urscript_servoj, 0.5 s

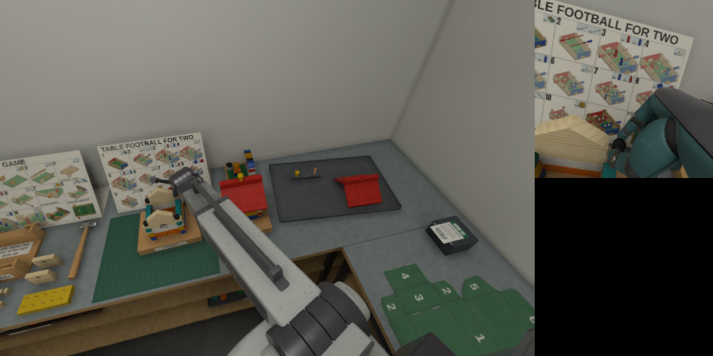R joints -3 81 85 -10 -39 51, 752 43 166, 23 34 -91, 82 -57 0, 0, tips 16 33 122, 16 62 122, 7 34 77, -8 29 70, -17 31 62. Torso joints 713. Base. Head -36 46. Camera 19 124 912, 56 -40 -72, -58 -81 0
servoj([-0.0470, 1.4143, 0.085, -0.1669, -0.6759, 0.8855])
rq_move(255)
set_thumb([0.016, 0.033, 0.122])
set_index([0.016, 0.062, 0.122])
set_middle([0.007, 0.034, 0.077])
set_ring([-0.008, 0.029, 0.070])
set_little([-0.017, 0.031, 0.062])
set_torso([0.713])
set_base([0.000, 0.000, 0.0000])
set_head([-0.6216, 0.8083])

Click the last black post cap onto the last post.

servoj([-0.0429, 1.4128, 0.085, -0.1629, -0.6741, 0.8794])
rq_move(254)
set_thumb([0.016, 0.039, 0.120])
set_index([0.016, 0.057, 0.121])
set_middle([0.007, 0.034, 0.078])
set_ring([-0.008, 0.029, 0.069])
set_little([-0.016, 0.031, 0.063])
set_base([0.000, 0.000, 0.0003])
set_head([-0.6199, 0.8094])
